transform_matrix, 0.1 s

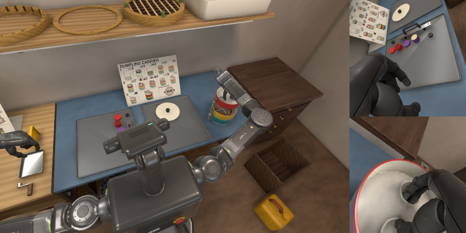R 447 -626 188, 1 -1 -100, -6 -100 1, 32, tips 16 23 124, 23 70 125, 6 70 125, -10 43 56, -22 41 51. L 369 445 271, 0 0 -100, -34 94 0, 18, tips 15 -23 124, 15 -70 125, 6 -44 74, -10 -40 66, -22 -40 59. Base. Camera -168 30 985, 57 -26 -78, -36 -93 5
right matrix: 0.998 -0.059 0.013 0.447 -0.059 -0.998 -0.007 -0.626 0.013 0.007 -1.000 0.188; gripper: 0.032; thumb: 0.016 0.023 0.124; index: 0.023 0.070 0.125; middle: 0.006 0.070 0.125; ring: -0.010 0.043 0.056; little: -0.022 0.041 0.051
left matrix: -0.940 -0.340 0.001 0.369 -0.340 0.940 0.001 0.445 -0.001 0.001 -1.000 0.271; gripper: 0.018; thumb: 0.015 -0.023 0.124; index: 0.015 -0.070 0.125; middle: 0.006 -0.044 0.074; ring: -0.010 -0.040 0.066; little: -0.022 -0.040 0.059
base: 0.000 0.000 0.000

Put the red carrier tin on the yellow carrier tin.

right matrix: 0.998 -0.057 0.011 0.447 -0.057 -0.998 -0.008 -0.626 0.012 0.007 -1.000 0.184; gripper: 0.018; thumb: 0.017 0.046 0.117; index: 0.022 0.059 0.122; middle: 0.006 0.060 0.121; ring: -0.010 0.043 0.055; little: -0.021 0.041 0.051
left matrix: -0.940 -0.340 0.001 0.368 -0.340 0.940 0.000 0.445 -0.001 -0.001 -1.000 0.272; thumb: 0.015 -0.023 0.125; middle: 0.006 -0.043 0.074; little: -0.021 -0.040 0.059
